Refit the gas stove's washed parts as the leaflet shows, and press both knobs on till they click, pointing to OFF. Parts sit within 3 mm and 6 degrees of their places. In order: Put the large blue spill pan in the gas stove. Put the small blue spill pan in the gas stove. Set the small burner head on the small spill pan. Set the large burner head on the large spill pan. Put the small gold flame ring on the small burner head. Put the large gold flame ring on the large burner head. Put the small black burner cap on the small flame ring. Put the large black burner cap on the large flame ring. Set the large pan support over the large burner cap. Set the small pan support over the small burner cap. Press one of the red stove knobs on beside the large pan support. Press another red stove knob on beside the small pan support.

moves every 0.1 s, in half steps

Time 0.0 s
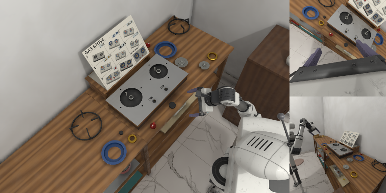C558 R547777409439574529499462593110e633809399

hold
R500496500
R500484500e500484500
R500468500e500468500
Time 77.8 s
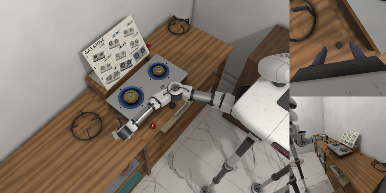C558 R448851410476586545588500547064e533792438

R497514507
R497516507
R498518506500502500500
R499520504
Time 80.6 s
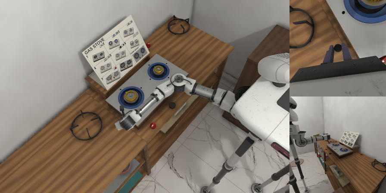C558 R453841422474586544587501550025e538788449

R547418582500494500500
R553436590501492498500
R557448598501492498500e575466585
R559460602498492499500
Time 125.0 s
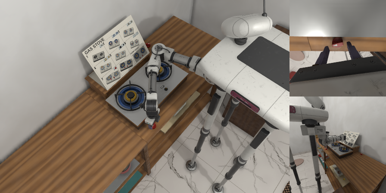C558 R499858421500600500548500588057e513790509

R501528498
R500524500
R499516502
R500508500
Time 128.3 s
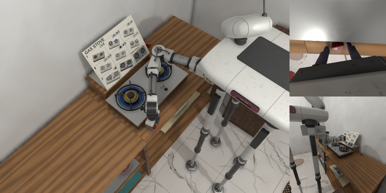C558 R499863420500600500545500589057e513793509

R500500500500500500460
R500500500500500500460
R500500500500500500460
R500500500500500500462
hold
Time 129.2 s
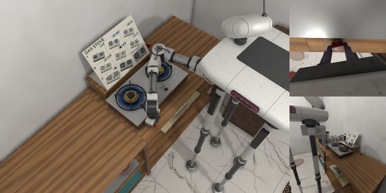C558 R499858421500600500550500587037e514791510

R524444530500546500500e519468531
R527436537502556501500
R527434540501562498500
R523434542501564498500e531462538
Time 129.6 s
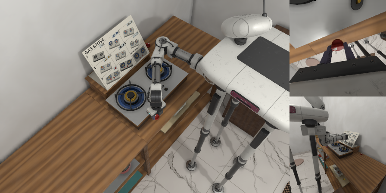C558 R505844429500600500582500558037e519784518

R517442542501566498500e534462541
R512456543500568500500e537472540
R507470545500568500500e538480539
R501480547500568500500e539484537
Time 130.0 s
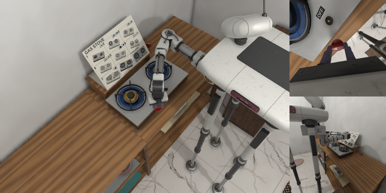C558 R508836438499600500598501517037e527778526

R496486546501568498500e538484533
R492490548501568498500e539484532
R486494545500568500500e537488527
R482500545500566500500e534494525
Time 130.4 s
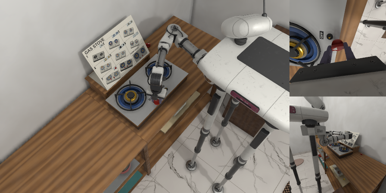C558 R505833449500600500592500461037e535775534

R480506540500558500500e529496521
R482508535502546501500
R485510524502532501500
R491512514500520500500
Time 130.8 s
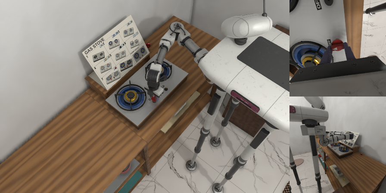C558 R502835456500600500576500435037e541774537

R496510505
R499506502500502500500
hold
hold
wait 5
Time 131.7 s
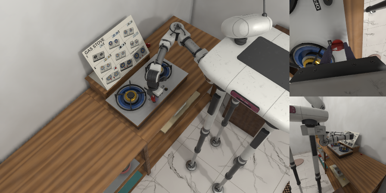C558 R502836456500600500574500433037e541775538

R500504497
R501506496
R501506496497500500500
R500506497
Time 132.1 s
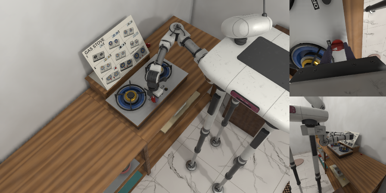C558 R502837455500600499574500433037e541776538

R500508500
R500508500
R500508500
R500508500
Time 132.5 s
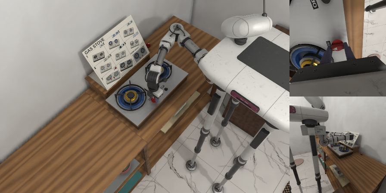C558 R502839455500600499574500433037e541777538

R500508500
R500508500
R500508500
R500508500
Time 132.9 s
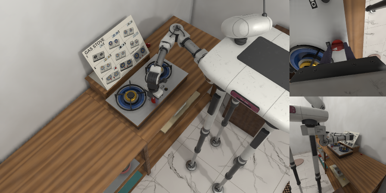C558 R502841455500600499574500433037e541778538

R500508500
R500510500
R500514500
R500516500
R500518500
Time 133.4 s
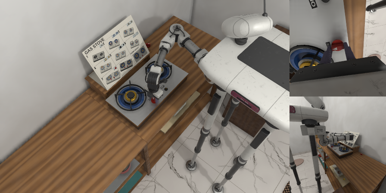C558 R502841455499600499574500433037e540779538

R501518498
R500500500
hold
hold
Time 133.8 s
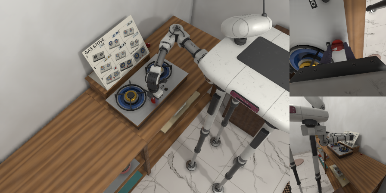C558 R502841455499600499574500433037e541779538

hold
hold
hold
R501500498
R501498498
R501496498
hold
hold
R500500500
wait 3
R500500500500500500510
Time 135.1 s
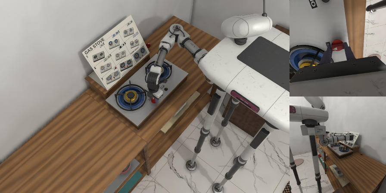C558 R502841455499600499574500433037e540779538

R500500500500500500509
hold
hold
R500494500
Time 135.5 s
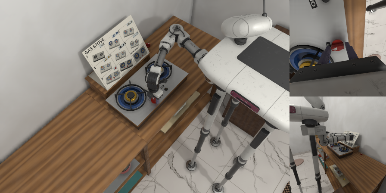C558 R502841455499600499574500433047e540779538

R501480498
R503466505500506500500
R508454522501518498500
R514450543501532498500
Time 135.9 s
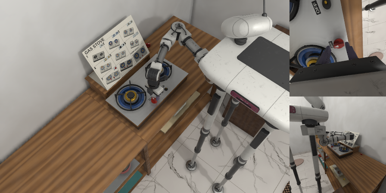C558 R503835457500600499570500429046e543776539

R521456563501550498500e571470537
R525466577501562498500e587472539
R527472584501566498500e593474535
R526476583501566498500
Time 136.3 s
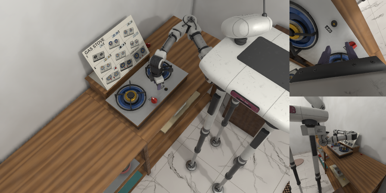C558 R508826475500600500528500404046e560770547

R523478583503566497500
R520482583501566496500
R517484584499568494500
R514488584499568494500e579482508
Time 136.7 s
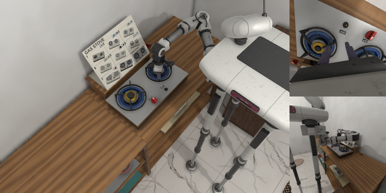C558 R513822493503600499478499402046e579768551

R514490584499566494500
R513490583499566494500
R508490582499568494500
R506492582498568496500
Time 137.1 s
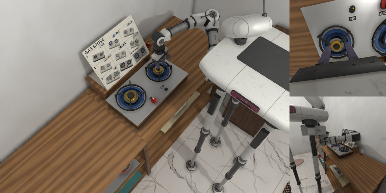C558 R515820511505600495433500426046e593765551

R504494581497566495500e545488495
R501494581495566496500e536488493
R498494581495568496500e531490494
R496496581495568496500
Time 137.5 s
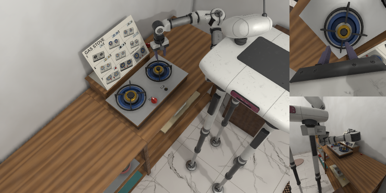C558 R515818529504599488405500468046e602763550

R493494582494566498500
R490496582493566499500
R488498581494568501500e510498498
R484500580493568502500e507496498
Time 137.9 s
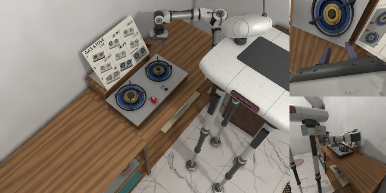C558 R513817544498598483401500512046e605763549

R481502580493566502500e503500500
R479506583492566504500e497508503
R477516582493566505500e497510503
R474526579495566506500
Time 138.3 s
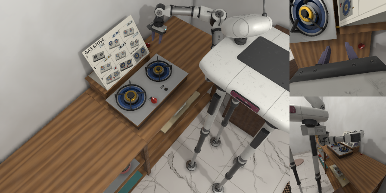C558 R509819565485597480422500563046e605764550

R471540580495564506500
R470554578494562508500
R469568576495560509500
R471574574498558509500e487532507
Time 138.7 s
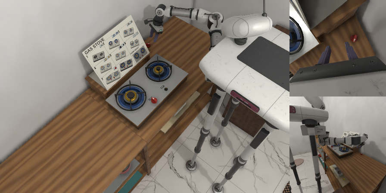C558 R502832582471595486459501591046e602772552

R469576570501556508500
R471570564501550508500
R476560552501542508500
R480546540502532507500
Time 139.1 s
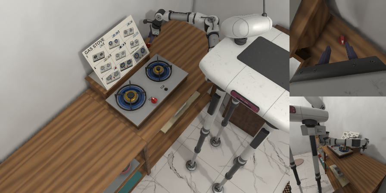C558 R497845595463593497493500600046e598779553

R487532526502520504500
R493520512500510503500
hold
R500502500
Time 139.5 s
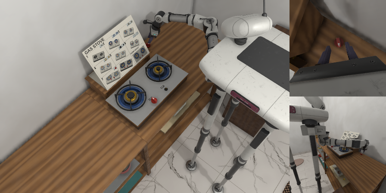C558 R496849598461592500500500600046e597782553

hold
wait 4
R496504499500500500486
R492510501
R489516501500502500500
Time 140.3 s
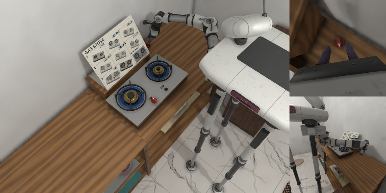C558 R495850597461592500500500600044e596783554

R487522503
R487530503e484510500
R490534502502502501500
R494532501
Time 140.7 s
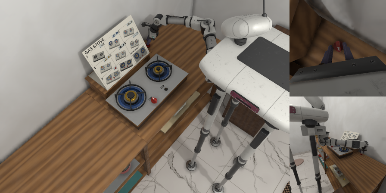C558 R493856598461592501501500600032e593785554

R497530500
R498524499
R498518499
R500508500
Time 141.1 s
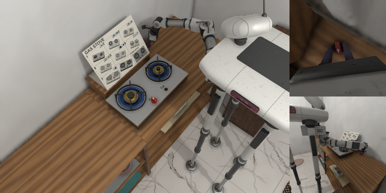C558 R492861598461592501502500600032e592788554

hold
hold
hold
R500500500500500500468
hold
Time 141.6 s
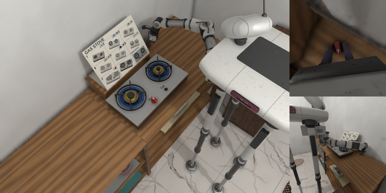C558 R492861598461592501502500600030e592788554

hold
hold
hold
hold
R500492500
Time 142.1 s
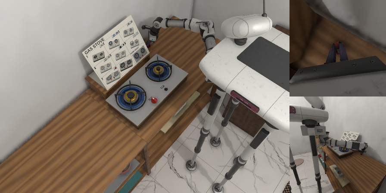C558 R492861598461592501502500600012e592788554

R501480498
R511466486500490500500
R527454463500476500500e537474499
R544444440498462499500e552468496
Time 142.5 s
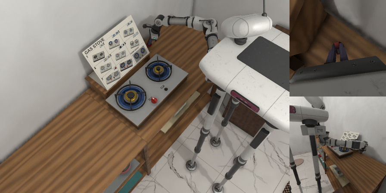C558 R496853593461592497490499600012e597785554

R550436422498452499500e560468492
R552436414497448500500e563474489
R552434411497446500500e556474489
R552438408497444500500e549478488
